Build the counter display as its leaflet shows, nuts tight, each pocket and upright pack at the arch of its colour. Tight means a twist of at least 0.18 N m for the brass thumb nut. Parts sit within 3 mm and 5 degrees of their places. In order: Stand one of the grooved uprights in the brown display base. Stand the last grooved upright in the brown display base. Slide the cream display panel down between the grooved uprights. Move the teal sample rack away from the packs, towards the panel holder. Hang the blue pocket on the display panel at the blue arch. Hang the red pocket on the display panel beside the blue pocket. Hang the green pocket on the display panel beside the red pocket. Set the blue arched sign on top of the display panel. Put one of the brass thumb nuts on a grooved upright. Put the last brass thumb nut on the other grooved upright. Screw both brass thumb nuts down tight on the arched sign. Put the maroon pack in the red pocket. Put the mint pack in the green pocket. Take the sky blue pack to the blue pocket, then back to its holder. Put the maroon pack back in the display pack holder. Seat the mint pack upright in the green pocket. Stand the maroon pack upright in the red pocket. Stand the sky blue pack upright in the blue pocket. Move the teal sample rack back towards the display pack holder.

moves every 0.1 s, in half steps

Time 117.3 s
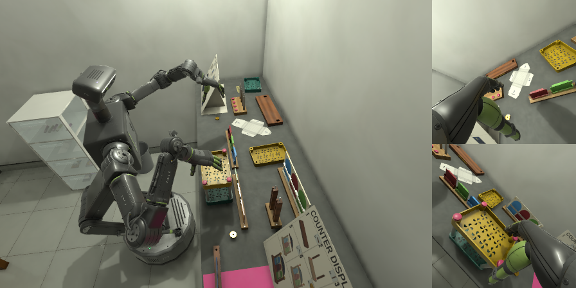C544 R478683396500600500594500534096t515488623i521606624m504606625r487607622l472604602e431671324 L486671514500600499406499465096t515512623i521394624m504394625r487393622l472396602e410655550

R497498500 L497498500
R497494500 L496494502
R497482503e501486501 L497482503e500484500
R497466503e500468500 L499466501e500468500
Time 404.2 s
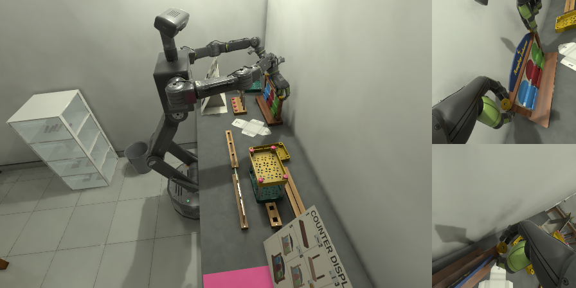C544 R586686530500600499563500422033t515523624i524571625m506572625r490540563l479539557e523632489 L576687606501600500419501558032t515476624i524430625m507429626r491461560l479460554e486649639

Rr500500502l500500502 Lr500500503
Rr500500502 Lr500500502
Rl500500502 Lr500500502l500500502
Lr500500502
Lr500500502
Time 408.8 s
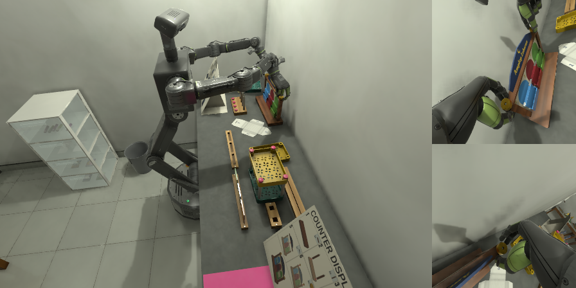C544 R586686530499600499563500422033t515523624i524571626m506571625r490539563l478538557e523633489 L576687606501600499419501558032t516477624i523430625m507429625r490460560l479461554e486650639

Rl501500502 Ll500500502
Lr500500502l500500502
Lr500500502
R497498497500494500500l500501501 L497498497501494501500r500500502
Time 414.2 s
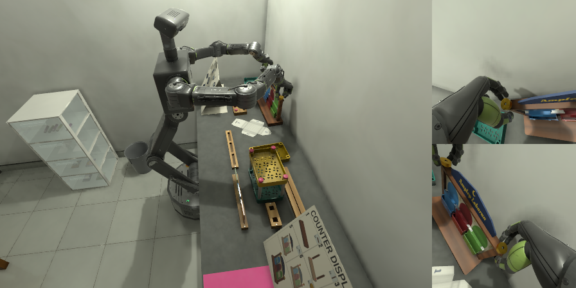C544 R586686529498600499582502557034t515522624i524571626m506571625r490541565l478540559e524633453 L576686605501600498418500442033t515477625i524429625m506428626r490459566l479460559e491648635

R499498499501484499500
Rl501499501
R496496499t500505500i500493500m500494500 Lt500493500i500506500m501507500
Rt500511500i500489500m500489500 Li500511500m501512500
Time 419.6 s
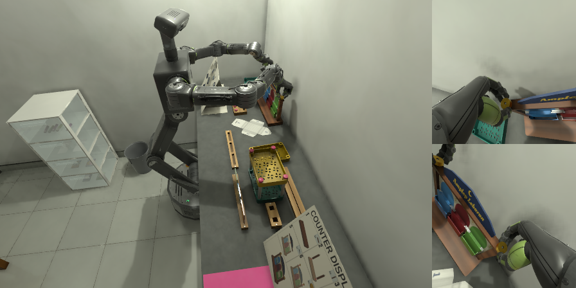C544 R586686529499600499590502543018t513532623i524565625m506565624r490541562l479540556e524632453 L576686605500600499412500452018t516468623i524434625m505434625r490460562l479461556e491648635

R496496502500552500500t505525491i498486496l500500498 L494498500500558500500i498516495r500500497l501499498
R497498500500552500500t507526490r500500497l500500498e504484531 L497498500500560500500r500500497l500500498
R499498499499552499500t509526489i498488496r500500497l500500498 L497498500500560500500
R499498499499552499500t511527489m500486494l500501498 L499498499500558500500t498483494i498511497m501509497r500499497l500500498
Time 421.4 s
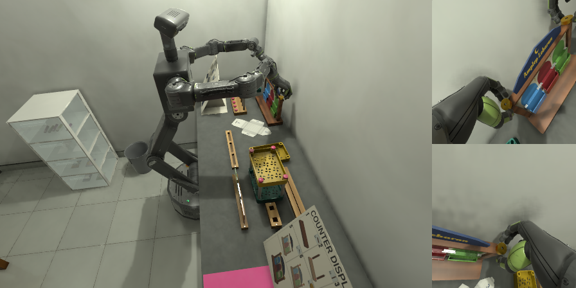C544 R586686529499600499597500477033t514523624i524570625m506573625r490542559l478540554e526629467 L576687605500600499404501527029t519474624i523429625m505431625r491459557l478460552e483647641

R497498500500494500500t501499501i500501501l500500503 L497496497500494500500m501499500r499501506l501501505
R496498499501472501500r500499505l500500503 L497498497501466501500t497503501l500500504
R497498497501446501500r500500502l500500502 L497498497501436501500l500501502
R498498493501434501500i500499500r500500502e494504448 L498494493500422500500m500499501r500500502l500500502
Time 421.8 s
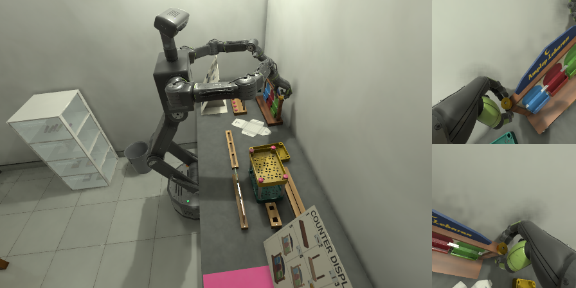C544 R586685530499600499600501498034t515522625i524572626m506571625r490540565l478540558e525630462 L576687606500600500400500502032t516477624i523429625m506430625r490460563l478460556e484647641

R498500493501434501500 L498494493499420499500r500500502
R498498496503434500500l501500501 L500496494499418499500r500500502
R497498500503436500500 L500498497499424501500r500500502l500500502
R499496499501460499500 L499496499500452500500
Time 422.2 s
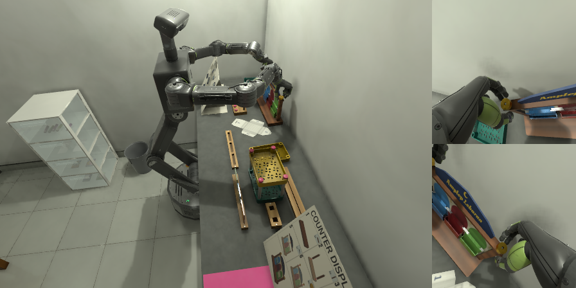C544 R586686529498600499589502546034t515522625i524571626m506571625r490540566l479540559e524632453 L576686605500600498416500446033t515477625i523429625m506429626r490460565l478460558e491647635

Rl500499501 Lr500500501
R496498499 Ll501500501
Rt500507500i500493500m500494500 Lt500493500i500505501m500507500
Rt501504499i500498500m500499500 Lt500497499i500502500m500502499
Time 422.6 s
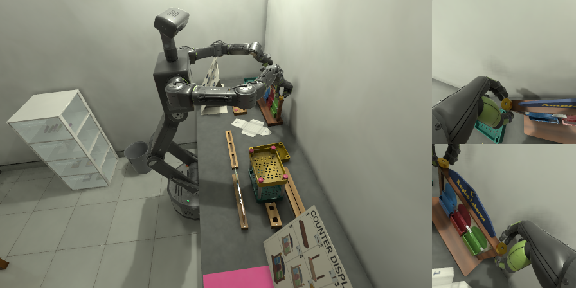C544 R586685529499600499586501551032t515523625i524570626m506570625r490540566l478539560e524633452 L576686605501600499420500440031t515476625i523430625m506430626r490460566l479461559e492648633

Rt501513497i499494498m500495498r500500499l501501498 Lt501487497i500505499m500506498r500500498l500500499
Rt500505500i500494500m500495500r500500501l501500500 Lt500495500i500506500m500506500r500499500l500501500
Rt500498500i500496500m500496500 Lt499498500i500502500m500504500r500500501
Rt500499500i500501500m500501501r500500501l500500501 Lt500497499i499503499m500502499r500500501
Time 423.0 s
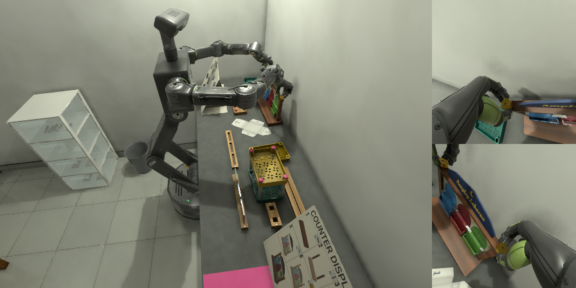C544 R586685529499600499586501551022t515528624i524565626m506565625r490540566l479539559e524633452 L576686605501600499420500440022t515471624i524434626m506435626r490460566l479461559e492647633

Rt501513496i499497498m500498498r500501498l500500499 Lt501484494i499506497m500505496r500500497l500499498
Rt502525492i498492497m500492496r500500497l500500497 Lt502481493i499508497m500507496r500500497l501500497
R497498497500502500500t503528489i498488496m500489495r500500497 L500498497500502500500t502483495r500500497l501499497
R496498499500516500500t503525490i498487496r500500497l501501497 L499498499500520500500t502484495i499510497m500509497r500500497l501499497
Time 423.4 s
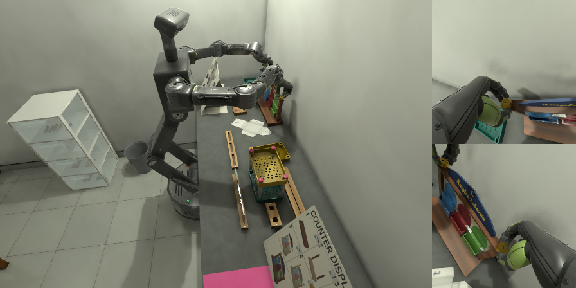C544 R586686529499600499586501550019t515532623i523566625m506566624r490540564l479539557e524633452 L576686605501600499420500441019t516468623i524434625m506434624r490460563l479461557e492648633

R497498500500532500500t503525490i498486495m500487495r500500497l501501497e502486516 L496498499500540500500t502483495
R497496500500538500500t504524491i498485496r500500497 L496498499500548500500i498511497m500510497r500500497l500500498
R499496499499540499500i498486496m499487495r500500497l500500498 L497498497500550500500t499480493i498512497m500511496r500500497l500500498
R499498499499540499500t508525490r500501497l500500498 L498498496501550499500t498478491i498514496m500511496l500500498e479494519
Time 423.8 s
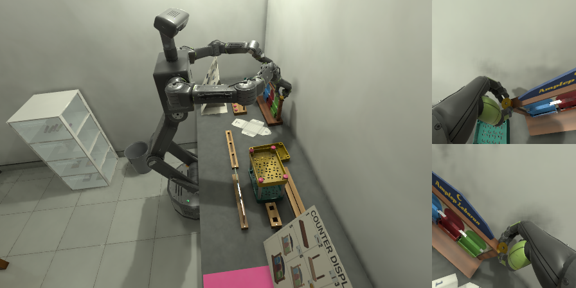C544 R586686530499600499596501526018t511532623i524564625m507566624r490540560l479540554e524630456 L576686605500600499405500470018t520468623i524434625m505436624r490460560l479460554e487648638

R499498499500540500500 L498498496501550499500t497477491r500499497l500499498
R499496499500540500500t511525490r500501497l500501498 L497498497500550500500t496477491m501511496l500499498
R500496497500540500500 L497498497500550500500t495477491m501512495
R497496497500540500500t514526490r500501498 L497498497500550500500r500499499l500499499
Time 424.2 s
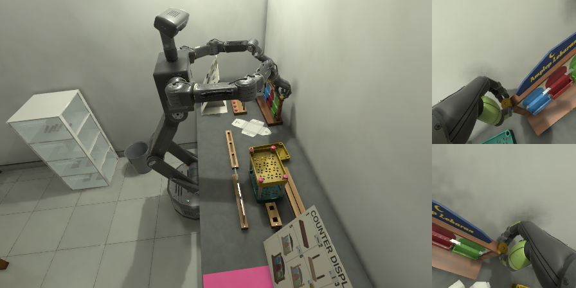C544 R586686530499600500600501497017t508532623i524563625m506565624r490541557l478541552e525629462 L576686605500600499400500506017t521467623i524435625m506436624r490459557l478459552e484647641

R497496497499538499500 L497498500500548500500
R499496499499524499500t516526490r499501499l500501499 L497498497501530499500t493477490r499499499
R499496499500510500500 L497498497501512499500
Rt518526489r499502499 Lt491477491m500511496r499499499
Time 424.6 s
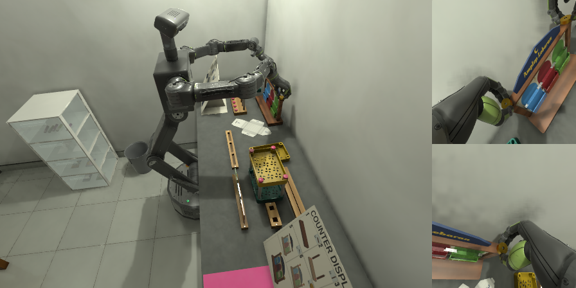C544 R586686530499600500598500480017t507532623i524563625m506565624r490542556l478542551e526629466 L576686606500600500404500528016t522467623i524435625m506436624r490458556l478458551e483647641

R497496497
Rt519527489m499487495r500501500 Lt490477490
hold
Rt520527489i497488496 Lt489477490
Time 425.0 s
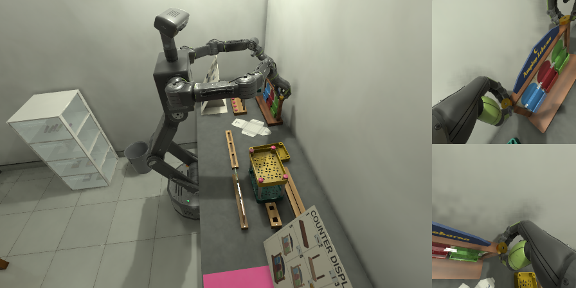C544 R586686530499600500598501480017t508532623i524563625m506565624r490543556l478542551e526629466 L576686606500600500404500528016t521467623i524435625m505436624r489458556l478458551e483647641

hold
R499496499
Lt488478490m501511495r500499500
hold
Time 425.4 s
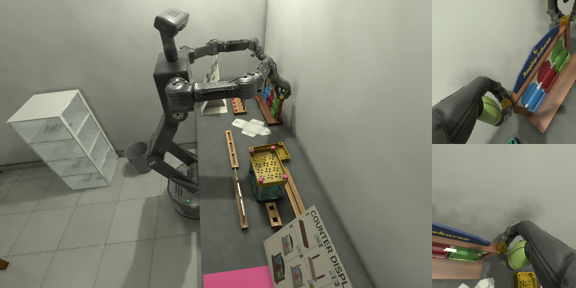C544 R586686530499600500598501480017t510532623i524564625m505565624r490543556l478542551e526629466 L576686606500600500404500528016t520467623i524435625m505436625r489457556l478458551e483647641

hold
Rt511514496i498493498m500494498 Lt495489496i499506498m500506497
Rt499500500i500499500m501500500 Lt501500500i500499500m499501500r500501500
Rt500498500i500502500m500502500 Lt501502500i500498500m499498500
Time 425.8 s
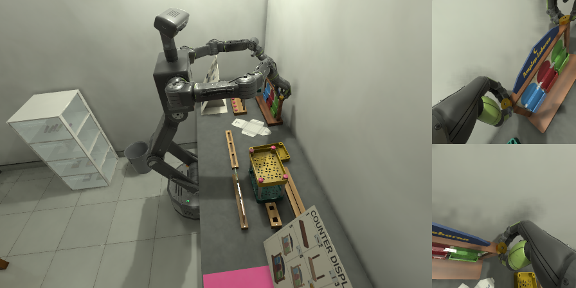C544 R586685530499600500598501480019t508530623i524564625m506565625r490543556l478542551e526629466 L576686605500600500404500528019t521468623i524434625m505435625r490457556l478458551e483647641

Rt500496500i500504500m500504500 Lt500504500i500496500m500496500
Rt503493500i500507500m500507500r500499502l500499501 Lt499504500i500496500m500495500
Rt506492500i500506500m500507500r500500504l501497503 Lm500497500
Rt505495501i500503500m500503501r500499505l500499504 Lt498504500i500499500m500498500r500501502l500501502
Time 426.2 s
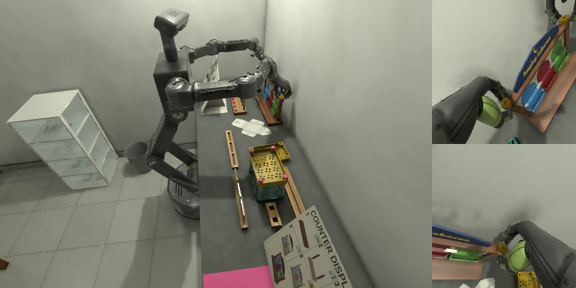C544 R586685530499600500598501479034t512523623i524571625m506573625r490543559l478540553e526629467 L576687606500600500404500529027t520472623i524430625m505430625r490458556l478458551e483647641

Rm500499501r500497505l501499503 Lt497504501m501499500r500503503l501502503
Rr500497504l500501504 L497496497500482500500t496504501r500501506l501502506
Rt501501500i499500500m501499500r500498503l501499504 L497496497500452500500i500499501l500501504
Rr500501503l501499504 L498496496500432500500t498502501r500500503l500500502
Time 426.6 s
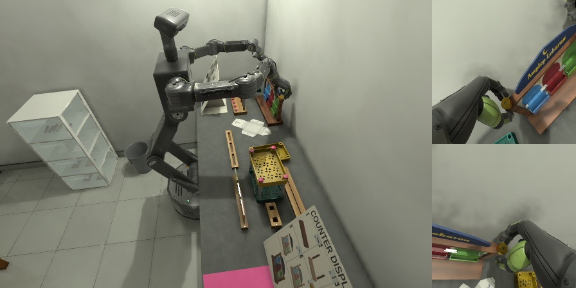C544 R586685530499600500598501479034t514522624i524571625m506571625r490540564l478540558e526629467 L576687606500600500400500506032t517477624i524429625m506429625r490459562l478460557e483647641

Rr500500502 L500496494500426500500t498501500r500500502l500500502
Rr500500502 L498496496500426500500r500500502e532494475
Rr500500501 L498496496499426501500r500500502
L500496497499442499500r500500502l501500501
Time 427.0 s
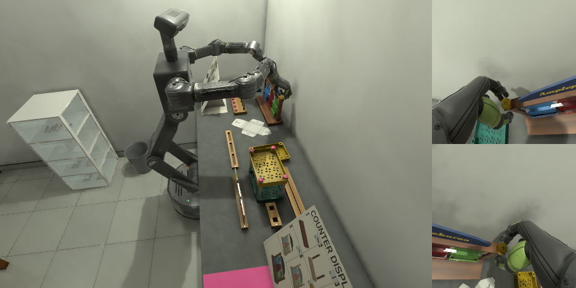C544 R586685530499600500598501479033t515523624i523571625m507571625r490540566l479539559e526629467 L576686605500600499411499454033t515477624i524429626m506429625r490460564l478460558e489647637

L498496496500472500500r500500502l501500501
hold
L499496499500500500500
Lt500489500i500507499m501511500l500500501
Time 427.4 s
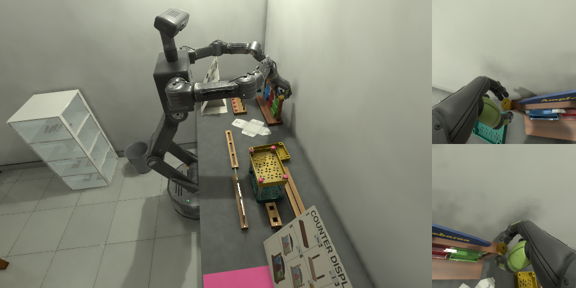C544 R586685530499600500598501479033t515523624i523571625m507571625r490540566l479539559e526629467 L576686605500600499415499447033t515477624i524429626m506430625r490460566l479461559e491647635

hold
Lm500506500
Lt500501500i500504500m500499500
Lt501493498i499502500m499504498l500500499
Lt502482494i499507498m499511496r500500497l500500498
Lt503473490i498511496m499514494l501500497
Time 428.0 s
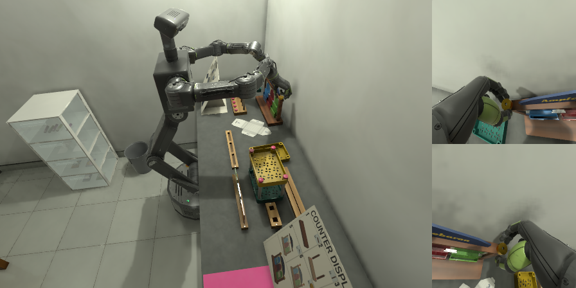C544 R586685530499600500598501479033t515523624i523571625m507571625r490540566l479539559e526629467 L576686605500600499415499448020t515470624i524435625m506436625r490460565l478461558e491647635

Lt502479493i499509497m500512496r500500497
L497498497500512500500r500500497l501499497
L497498497500530500500r500500497
L497498497500544500500l500500498
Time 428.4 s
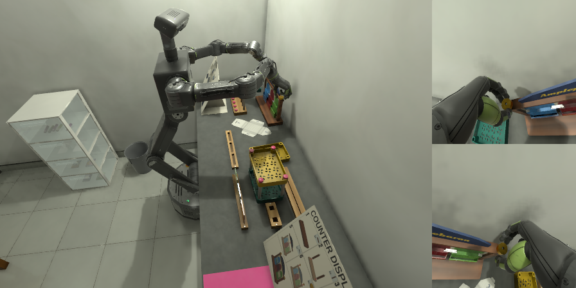C544 R586685530499600500598501479033t515523624i523571625m507571625r490540566l479539559e526629467 L576686605500600499408499461019t516470624i524435625m506437625r490460561l479460555e489647636

L497498497501550499500t502478492i498510497m499512495r500500497l500500498
L497498497501550499500t500475491i498512496l500500498
L497498494500550500500t498472489i498514495m500512494r500499497l500499498
L497498494500552500500t496472489i499516495l500499498
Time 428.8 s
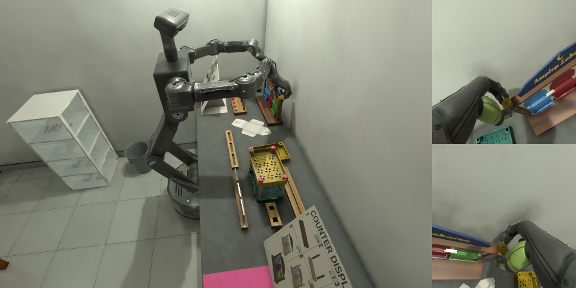C544 R586685530499600500598501479033t515523624i523571625m507571625r490540566l479539559e526629467 L576686606500600500400500497017t521469624i523433625m505440625r490459558l478459553e485647640

L497498494499552499500t494473489m500511495r500499498l500499498e489498509
L498498493499540499500t493473489m500510496r500499498
L500496492500520500500
Lt490474490m501509496r500499499
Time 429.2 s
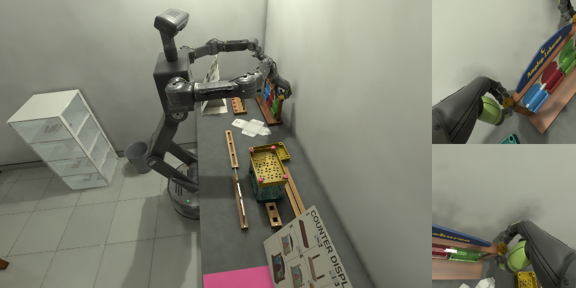C544 R586685530499600500598501479033t515523624i523571625m507571625r490540566l479539559e526629467 L576686606500600500402500519015t522468624i524434625m505441624r490458556l478459551e483647642

L497498492
Lt489474489r499499500
hold
Lt487474489
R498498496
hold
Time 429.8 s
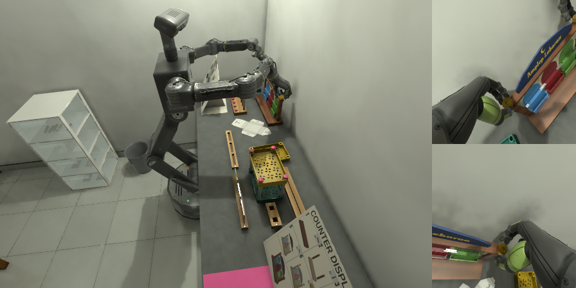C544 R586685530499600500598501479033t515523624i523571625m507571625r490540566l479539559e526629467 L576686606500600500402500519016t521468624i524433625m505441625r489457556l478459551e483647642

Lt487474489
hold
Lt487474488
Rt500497500i500503500m500503500 Lt495480493i498513496m501507497
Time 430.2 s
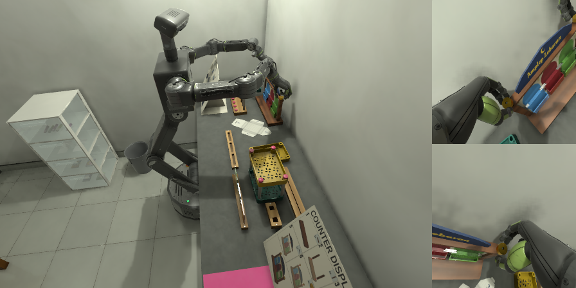C544 R586685530499600500598501479033t515523624i523571625m507571625r490540566l479539559e526629466 L576686606500600500402500519016t518468624i524433625m505440625r489457556l478459551e483647642

L497498492t497493498i499504499m500503499
R497498497 Lt501501500i500499500m500499500
Lt500503500i500497500m500497500
Lt500504500i500495500m500494500
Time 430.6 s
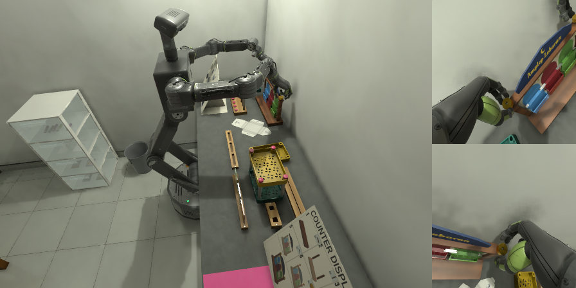C544 R586685530499600500598501479039t515520624i523574625m507574625r490540566l479539559e526629466 L576686606500600500402500519020t520471624i524432625m504440624r489457556l478459551e483647642

Lt497511500i500489500m501485501r500501502l500501501
Lt496512499i500494500m501484500r500502506l501502505
Lt496508500i500498500m502489500r500500505l500501504
Lt498502500m501498500r500501503l501501503
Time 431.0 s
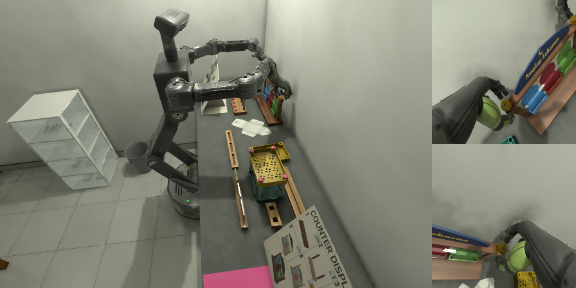C544 R586686529499600500598501479039t515520624i523574625m507574625r490540566l479539559e526629466 L576686605500600499402500520043t516482624i524424625m505423625r490459561l478460555e483647641

Lr500500502l500500502
Lr500500502
R497494497 L497492497t499499500m500501500r500500502l500500502
R497488497e500490506 L497486497r500500502
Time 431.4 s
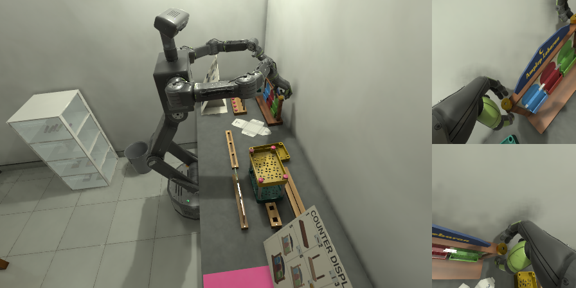C544 R586685530499600500598501479039t515520624i523574625m507574625r490540566l479539559e526629467 L576686606500600499402500519041t516481624i524426625m506425625r490459563l478460557e483647642

R498474496e499480504 L497470497r500500502l501500502
R498458496 L496456499r500500502
R491448489500498500500 L487444499
R487440479500496500500 L476434499r500501501l500500501
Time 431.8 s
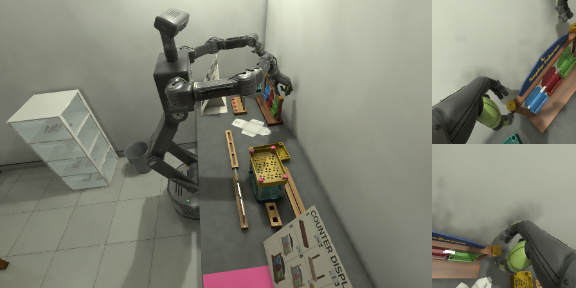C544 R586677529499600500598500480039t515520624i523574625m507574625r490540566l479539559e525624465 L575678606500600499402500519040t515481624i524426625m506425625r490459565l479461559e483644642

R478444457500492500500 L458436501500496500500
R467452439500488500500 L445444503501494501500
R460460426500486500500 L451460503
R460470426501486501500 L463474501500498500500
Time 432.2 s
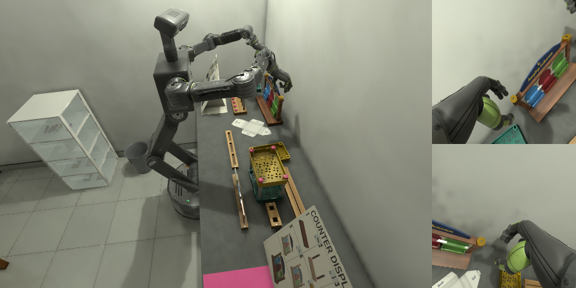C544 R579667517500600500599500487039t515520624i523574625m507574625r490540566l479539559e522619450 L565666607500600500401500517040t515481624i524426625m506425625r490460566l478461559e478640646

R470478441500490503500e477488437 L480488500
R481486462499494501500 Le499490501
R490494482
hold
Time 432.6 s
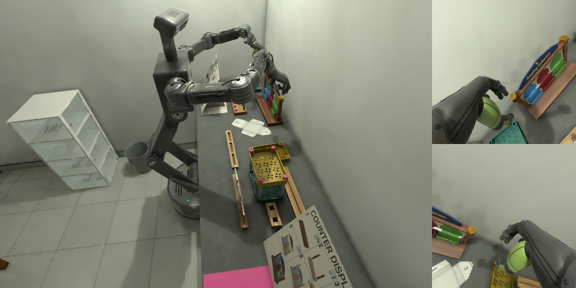C544 R575664508499600500600501493039t515520624i523574625m507574625r490540566l479539559e518618440 L563665607500600500401500516040t515481624i524426625m506425625r490460566l478461559e476638647

hold
hold
hold
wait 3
L498496496
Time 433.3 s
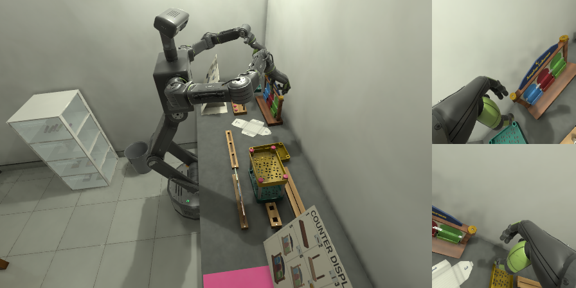C544 R575664509499600499600501493039t515520624i523574625m507574625r490540566l479539559e518618440 L563665607500600500401500516040t515481624i524426625m506425625r490460566l478461559e476638647

hold
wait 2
Lt500501500i499499500m500501500
Lt500507501i498491501m499509496
Lt500518501i496480501m499524479
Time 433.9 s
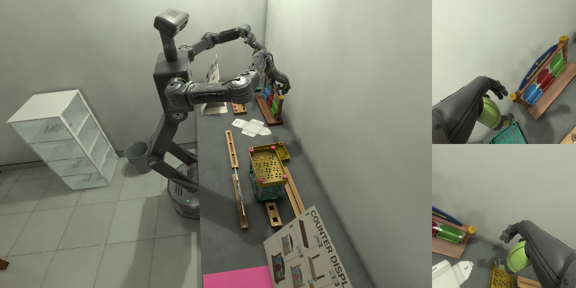C544 R575664509499600499600501493039t515520624i523574625m507574625r490540566l479539559e518618440 L563665607500600500401500516042t515482625i523423626m506427624r490460566l478461559e476638647

Lt501525500i494474499m500530459
Lt500524497i494478497m501521459
Li495487497m501508474
Lt500507498
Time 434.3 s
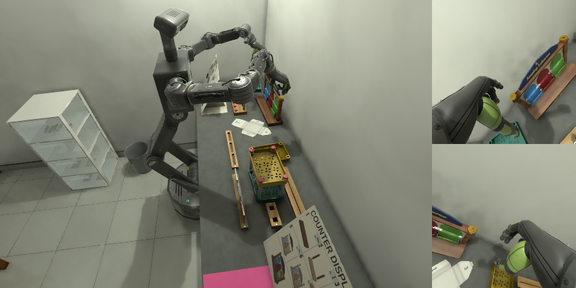C544 R575664509499600499600501493039t515520624i523574625m507574625r490540566l479539559e518618440 L563665607500600500401500516068t515509624i517395624m506457580r490460566l478461559e476638647

Lm500500495
Lm500500495
hold
hold
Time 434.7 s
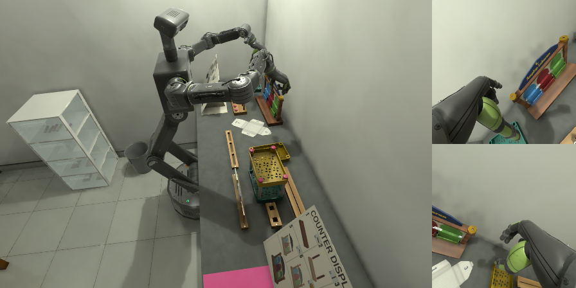C544 R575664509499600499600501493039t515520624i523574625m507574625r490540566l479539559e518618440 L563665607500600500401500516072t515512623i515394624m506457574r490460566l478461559e476638647

B499497500
B497493500
B495489500
B493485500
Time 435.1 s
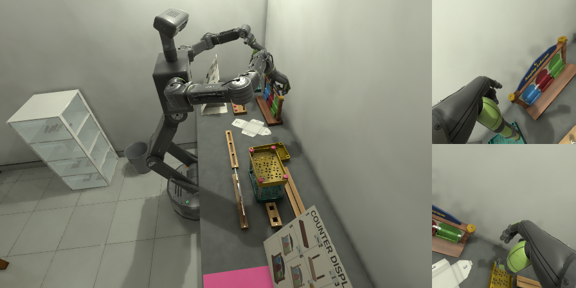C544 R574664506499600499600501493039t515520624i523574625m507574625r490540566l479539559e517618437 L563665604500600499401500516071t515512623i515394624m506457574r490460566l478461559e475638645

B492480500
B490475501
B488472501
B486468500
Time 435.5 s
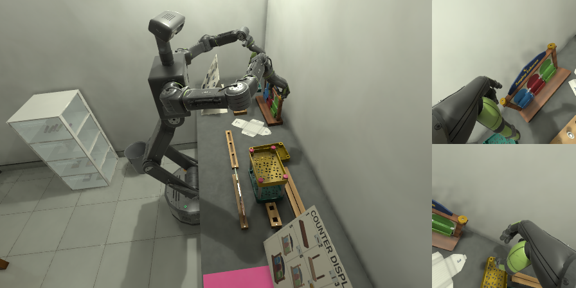C544 R571664495499600499600501493039t515520624i523574625m507574625r490540566l479539559e514618426 L559665594500600500401500516071t515512623i515394624m506457574r490460566l478461559e472638634

B485464500
B483460501
B482457501
L497498497 B480454500
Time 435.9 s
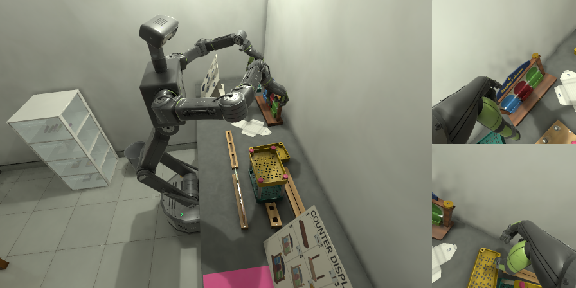C544 R564664475499600499600501493039t515520624i523574625m507574625r490540566l479539559e507618403 L552665573500600499401500516071t515512623i515394624m506457574r490460566l478461559e464638611

B479451500
B478448501
B477444501
B476442501
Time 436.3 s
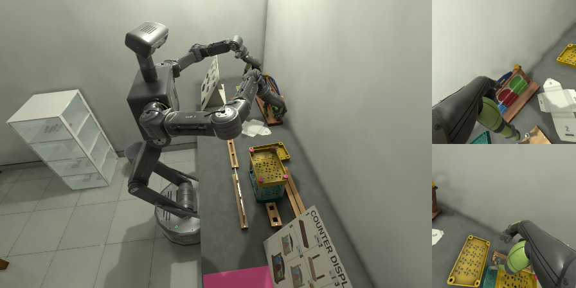C544 R558664455499600499600501493039t515520624i523574625m507574625r490540566l479539559e501618386 L546665553500600499401500516071t515512623i515394624m506457574r490460566l478461559e458638593

B474439500
B474438500
B473436501
B472435501
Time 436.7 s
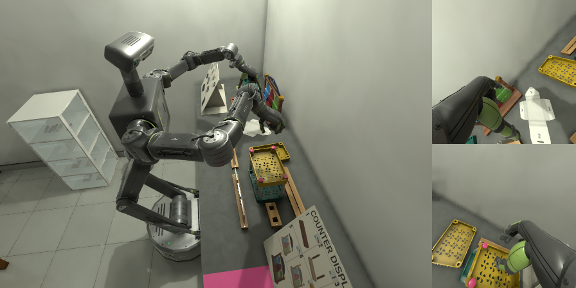C544 R549664426499600499600501493039t515520624i523574625m507574625r490540566l479539559e493618358 L537665524500600500401500516071t515512623i515394624m506457574r490460566l478461559e449638565

B471433501
B471432501
B472432501
B471431501
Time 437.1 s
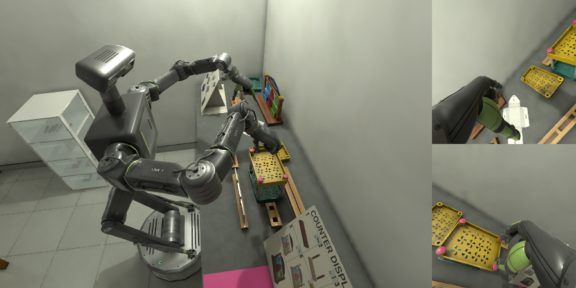C544 R539664396499600499600501494039t515520624i523574625m507574625r490540566l479539559e483618327 L527665494500600499401500515071t515512623i515394624m506457574r490460566l478461559e439638534

B471432501
B471431501
B472433501
B471433501
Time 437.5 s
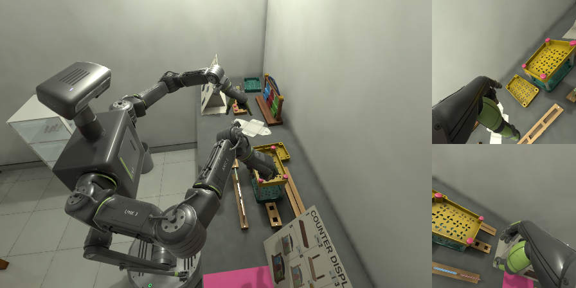C544 R530664365499600499600501494039t515520624i523574625m507574625r490540566l479539559e474618296 L517665463500600500401500515071t515512623i515394624m506457574r490460566l478461559e430638503

B472435500
B473435500
B474437501
B474439501
